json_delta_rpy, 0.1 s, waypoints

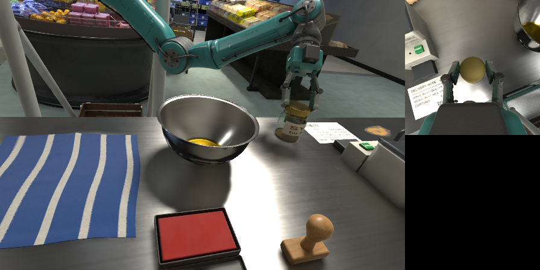R 874 529 1009, 64 -23 -73, -35 -94 -1, 54. Camera 1292 150 1213, -79 28 -54, 25 96 14

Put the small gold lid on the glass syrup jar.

{"arm": {"position": {"x": -1.1, "y": -2.3, "z": -11.5}, "rotation": {"roll": 0.1, "pitch": 0.9, "yaw": -14.2}, "grip": 0.47}}
